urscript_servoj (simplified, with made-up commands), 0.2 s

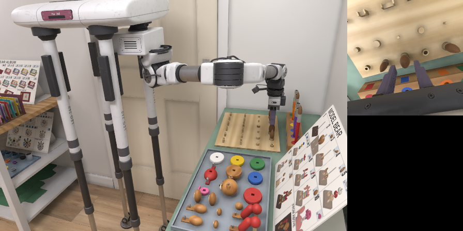R joints 32 100 -101 105 -83 77 -108, 710 162 79, 1 1 -100, 1 100 1, 38. Torso joints 643. Base. Camera 686 -1002 615, -33 85 -41, 94 33 -6
servoj([0.5671, 1.7376, -1.7555, 1.8296, -1.4563, 1.3377, -1.8934])
rq_move(167)
set_torso([0.643])
set_base([0.000, 0.000, 0.0000])

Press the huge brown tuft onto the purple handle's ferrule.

servoj([0.5603, 1.7086, -1.7915, 1.8226, -1.4932, 1.3097, -1.8903])
